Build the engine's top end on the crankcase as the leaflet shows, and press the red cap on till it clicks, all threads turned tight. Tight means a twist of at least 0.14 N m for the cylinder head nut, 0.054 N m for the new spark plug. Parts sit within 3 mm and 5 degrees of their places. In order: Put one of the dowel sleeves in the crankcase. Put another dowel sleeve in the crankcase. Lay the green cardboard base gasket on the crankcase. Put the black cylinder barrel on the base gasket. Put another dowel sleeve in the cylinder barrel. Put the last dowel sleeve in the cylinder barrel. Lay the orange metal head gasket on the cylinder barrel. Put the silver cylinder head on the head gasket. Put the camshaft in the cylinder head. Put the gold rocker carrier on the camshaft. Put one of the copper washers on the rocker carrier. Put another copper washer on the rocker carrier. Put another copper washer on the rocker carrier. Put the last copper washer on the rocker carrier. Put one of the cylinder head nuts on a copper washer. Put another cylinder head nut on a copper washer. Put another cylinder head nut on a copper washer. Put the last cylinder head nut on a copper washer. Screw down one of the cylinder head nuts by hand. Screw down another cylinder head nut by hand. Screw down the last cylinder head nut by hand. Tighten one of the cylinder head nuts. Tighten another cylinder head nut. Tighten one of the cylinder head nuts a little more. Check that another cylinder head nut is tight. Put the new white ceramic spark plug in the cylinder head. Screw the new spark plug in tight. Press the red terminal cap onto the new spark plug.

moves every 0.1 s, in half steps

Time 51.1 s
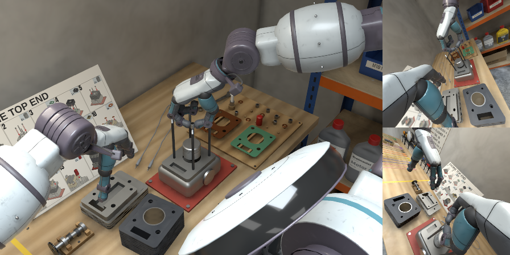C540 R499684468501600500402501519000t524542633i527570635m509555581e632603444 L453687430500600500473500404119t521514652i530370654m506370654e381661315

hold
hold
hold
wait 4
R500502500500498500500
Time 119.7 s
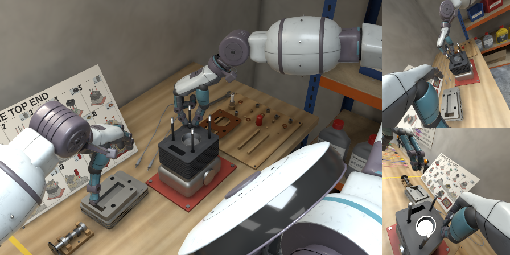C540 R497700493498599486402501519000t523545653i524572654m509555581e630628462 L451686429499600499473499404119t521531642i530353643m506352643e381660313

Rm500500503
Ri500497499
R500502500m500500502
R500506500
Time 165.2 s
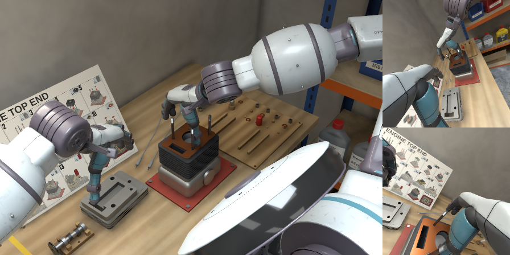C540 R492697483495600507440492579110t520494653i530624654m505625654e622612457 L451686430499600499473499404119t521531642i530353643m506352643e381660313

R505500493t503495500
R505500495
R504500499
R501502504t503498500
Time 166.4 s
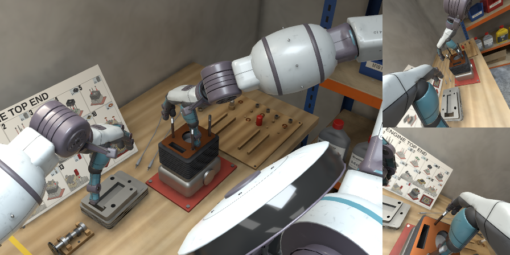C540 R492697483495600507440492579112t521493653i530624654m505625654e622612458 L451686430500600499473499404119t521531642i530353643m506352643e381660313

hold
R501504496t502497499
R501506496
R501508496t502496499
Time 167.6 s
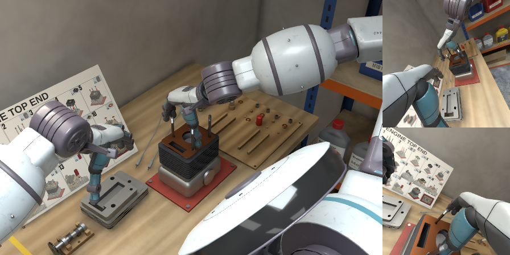C540 R492698483496600506439493579114t521491653i530624654m505625654e622612458 L451686429499600499473499404119t521531642i530353643m506352643e381660313

R501504496
R501496494
R501486494
R501478494
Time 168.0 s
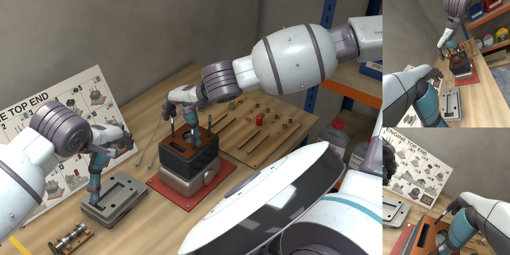C540 R492697483496600506440492579113t521491653i530624654m505625654e622612457 L451686430500600499473499404119t521531642i530353643m506352643e381660313

R499478494
R499486496
Rt504498500
hold
hold
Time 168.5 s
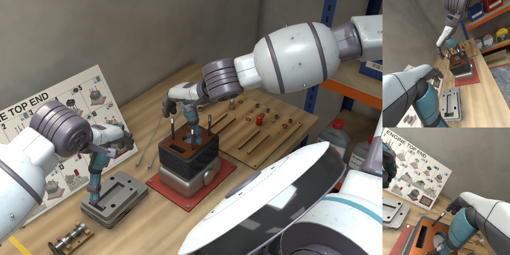C540 R492695483495600507440491579114t521490653i530624654m505625654e623611457 L451686429499600499473499404119t521531642i530353643m506352643e381660313

R504500501495498505500t504500500
R509504505492494512500
R509504505493496509500
Rt499500500
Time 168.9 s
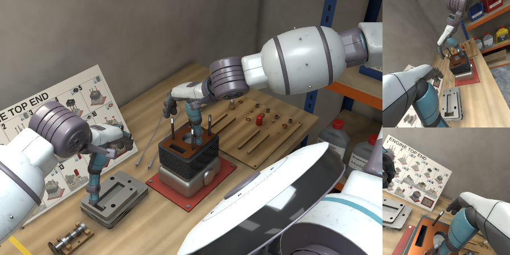C540 R493695483490599503438491578114t524490653i530624654m505625654e628618458 L451686429500600499473499404119t521531642i530353643m506352643e381660313

Rt498501500
Rt497501500
hold
hold
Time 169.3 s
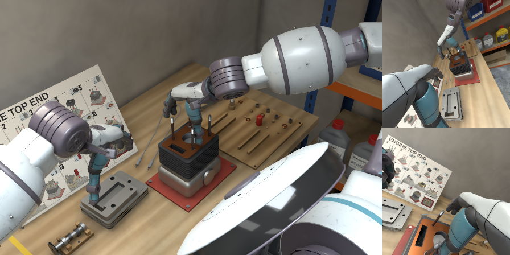C540 R493695483490599503438491578113t522491653i530624654m505625654e628618458 L451686429500600499473499404119t521531642i530353643m506352643e381660313

R502500502
R502500502
hold
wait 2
R500502500
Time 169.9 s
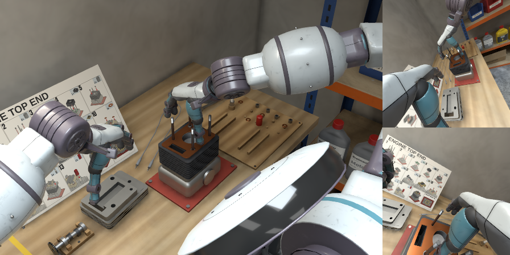C540 R493695483490599503438491578113t521491653i530624654m505625654e629618457 L451686429500600499473499404119t521531642i530353643m506352643e381660313

R500506500
R500508500
R500508500
R500508500
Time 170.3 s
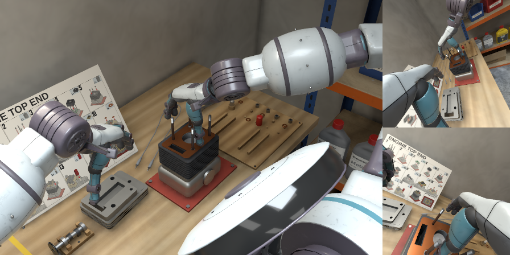C540 R493697483490599503438491578113t521491653i530624654m505625654e628618458 L451686429499600499473499404119t521531642i530353643m506352643e381660313

R500508500
R500506500
R500504500
hold
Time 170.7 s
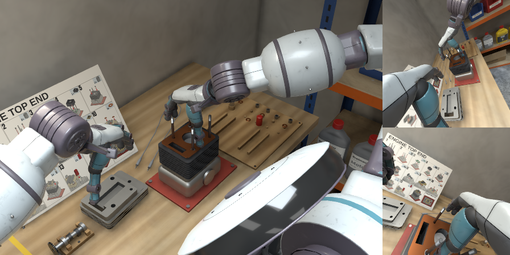C540 R493698483490599503438491578113t521491653i530624654m505625654e628619458 L451686429499600499473499404119t521531642i530353643m506352643e381660313

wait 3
R500502500
hold
R498502500
R496504501
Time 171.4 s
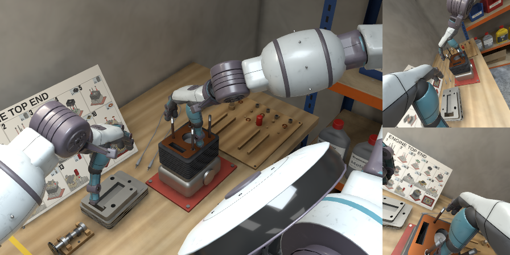C540 R493698483490599503438491578113t521491653i530624654m505625654e628619458 L451686429499600499473499404119t521531642i530353643m506352643e381660313

R496504499
hold
R498504498t501501501
R498502498
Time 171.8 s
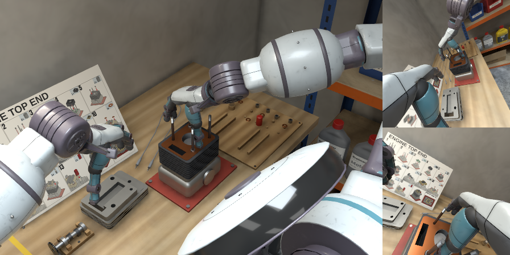C540 R493699483490599503438491578114t521491653i530624654m505625654e627618459 L451686429499600499473499404119t521531642i530353643m506352643e381660313

hold
hold
hold
R498500502
hold
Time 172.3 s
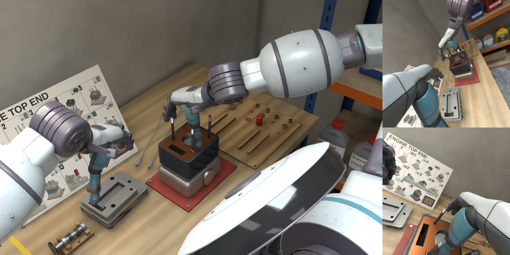C540 R492699483490599503438491578113t521491653i530624654m505625654e627618459 L451686429499600499473499404119t521531642i530353643m506352643e381660313

hold
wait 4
R498500498
hold
hold
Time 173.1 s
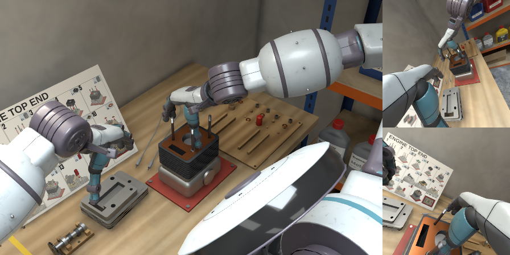C540 R492699483490599503438491578113t521491653i530624654m505625654e626618459 L451686429499600499473499404119t521531642i530353643m506352643e381660313

hold
R502492502
R504482501
R504476501
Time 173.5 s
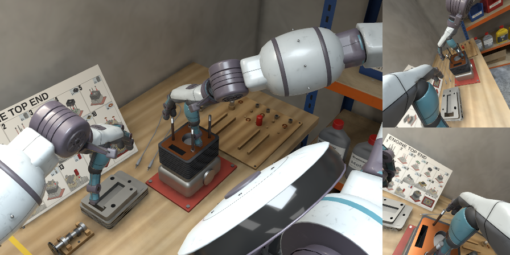C540 R493696483490599503438491578113t521491653i530624654m505625654e627618458 L451686429500600499473499404119t521531642i530353643m506352643e381660313

R504478501
R502486502
hold
R500500500
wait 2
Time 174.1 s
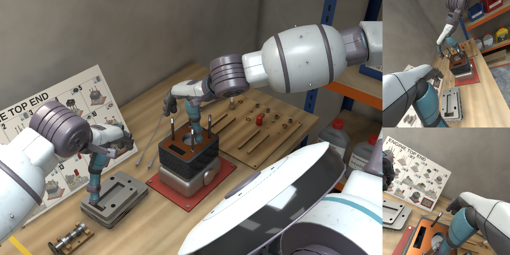C540 R493694483490599503438491578113t521491653i530624654m505625654e628617457 L451686429500600499473499404119t521531642i530353643m506352643e381660313

Lt500499501i500502502m500501501
Lt504494505i500508506m500505504
Lt498488508i500512509m500511508
Lt498484509i500515509m500515509
Lt502489506m500512507
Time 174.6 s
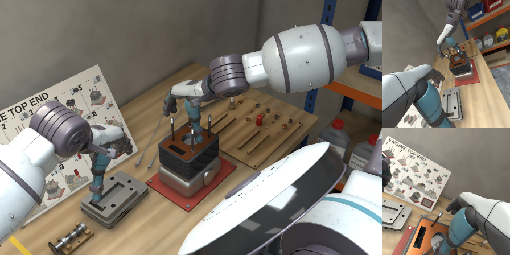C540 R493694483490599503438491578113t521491653i530624654m505625654e628617457 L451686429499600499473499404119t520520649i530364651m506362651e381660313

Lt501494503
hold
hold
R500472500 L497508505500492500500
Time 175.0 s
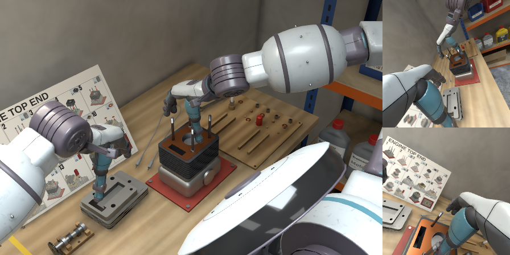C540 R493694483490599503438491578113t521491653i530624654m505625654e628617457 L451686429499600499473499404119t522514652i530370653m506369654e381660313

R500442500 L491518508500482500500
R507412503 L489526510500472500500
R516404512500498500500 L486530512502466500500
R531424525500484498500 L486534514502462500500
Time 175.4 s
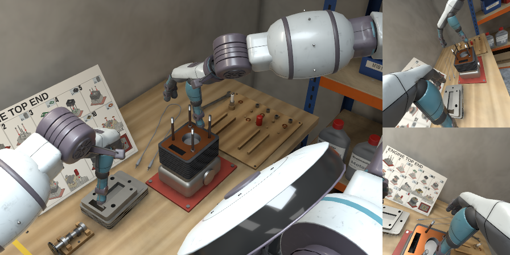C540 R494679484490599503438491578113t521491653i530624654m505625654e632614453 L449691431500600499491499400119t521514652i530370654m506369654e381661314

R543456541499470496500 L485536517500462500500
R558486555499464496500 L487536518500464502500e505494517
R565496560499462496500 L487536518500464502500
R569504560499460496500 L487534516502464502500
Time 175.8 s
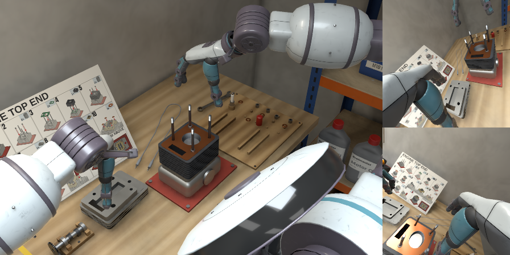C540 R505673494492600501421493561113t521491653i530624654m506625654e643630455 L446698435500600500518500402119t521514652i530370654m506369654e381661317

R566504558499460496500 L484534515502462502500
R567510560501462494500 L482536515500462502500
R565514562501462494500 L484536515500464500500e507504529
R565518560501462494500 L485536517500464500500e507502529
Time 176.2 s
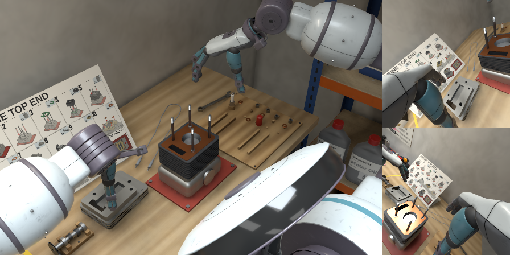C540 R519675506495600499407495536113t521491653i530624654m506625654e648648457 L442705438500600500543501410119t521514652i530370654m506369654e382662322

R566522558501462496500 L484534515500464502500
R566524558503462495500 L486534514500464502500
R567528560503462495500 L486536514500464502500
R565532560503462493500 L487536516500462502500
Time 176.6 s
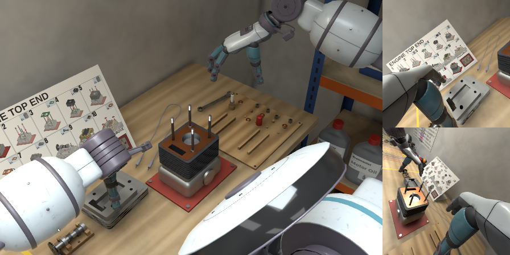C540 R532680518497600499400497509113t521491653i530624654m506625654e649655458 L439713441499600501565501424119t521514652i530370654m506369654e384664329

R562534557503462493500 L485534517500464502500e515506542
R550528546503468495500 L488528514500472502500
R538520534502478498500 L491520508500478500500
R521510517502488498500 L496512503
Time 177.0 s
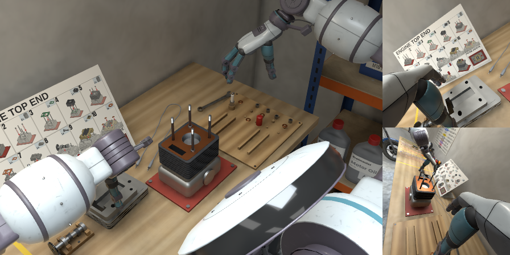C540 R543686528499600500401499486113t521491653i530624654m506625654e647653460 L436718444498600501580502440119t521514652i530370654m506369654e386666336

hold
hold
hold
hold
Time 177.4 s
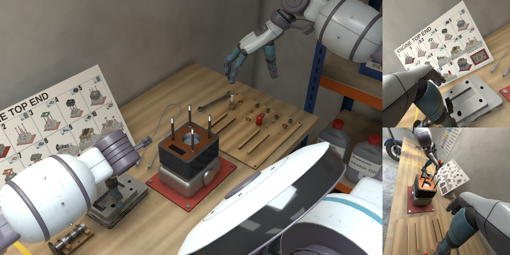C540 R544686529500600500401500484113t521491653i530624654m506625654e646653460 L436719444498600501581502441119t521514652i530370654m506369654e387666336

hold
hold
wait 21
L513508520
L527516540
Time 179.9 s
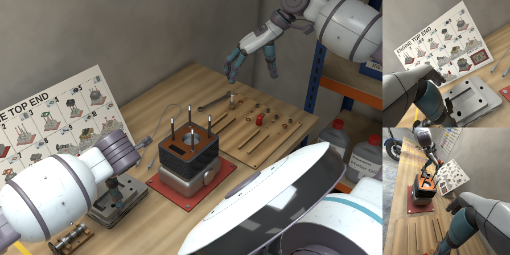C540 R544686529500600501401500485113t521491653i530624654m506625654e646653460 L437719445498600501581502441119t521514652i530370654m506369654e387667338

L534526549498500502500e526506559
L532528543e527506554
L521530527e515514532
L508532511e506518513
